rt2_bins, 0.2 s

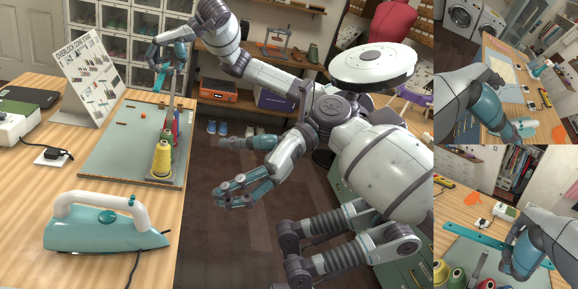R 794 -28 1168, 7 18 -98, 100 -5 6, 4, tips 24 40 133, 27 73 135, 9 56 78. L 603 433 1163, 89 -13 -43, -4 -97 22, 119, tips 21 14 152, 30 -130 154, 6 -130 154. Base. Camera 684 951 1523, -9 -85 -51, -98 0 18

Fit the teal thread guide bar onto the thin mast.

0 112 139 156 128 128 125 255 128 128 128 128 128 128 128 128 128 128 128 128 128 128 128 0 128 128 128 128 128 128 128 128 128 128 128 128
